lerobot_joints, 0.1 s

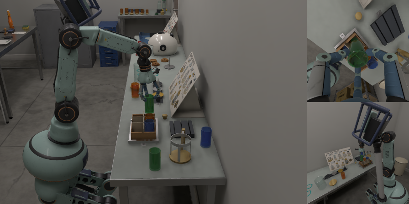R joints -8 -9 108 -5 63 85, 393 35 175, 10 -4 -99, 26 -96 6, 46, tips 0 -31 146, 27 15 146, -27 15 146. Torso joints 88. Base. Camera 291 -1430 878, 8 89 -45, 100 -9 -1
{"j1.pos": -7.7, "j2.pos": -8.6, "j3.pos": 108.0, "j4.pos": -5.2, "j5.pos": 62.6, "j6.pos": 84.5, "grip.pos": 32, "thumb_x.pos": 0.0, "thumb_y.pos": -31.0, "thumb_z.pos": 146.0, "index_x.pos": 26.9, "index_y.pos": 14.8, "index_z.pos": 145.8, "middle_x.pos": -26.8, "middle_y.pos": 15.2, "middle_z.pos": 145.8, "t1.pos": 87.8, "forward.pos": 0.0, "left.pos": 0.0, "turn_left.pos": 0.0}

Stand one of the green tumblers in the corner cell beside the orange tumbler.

{"j1.pos": -7.2, "j2.pos": -8.0, "j3.pos": 110.5, "j4.pos": -4.6, "j5.pos": 59.2, "j6.pos": 84.0, "grip.pos": 22, "thumb_x.pos": 0.0, "thumb_y.pos": -21.7, "thumb_z.pos": 142.8, "index_x.pos": 16.9, "index_y.pos": 7.8, "index_z.pos": 141.8, "middle_x.pos": -16.6, "middle_y.pos": 9.2, "middle_z.pos": 142.5, "t1.pos": 87.9, "forward.pos": 0.1, "left.pos": 0.0, "turn_left.pos": 0.0}
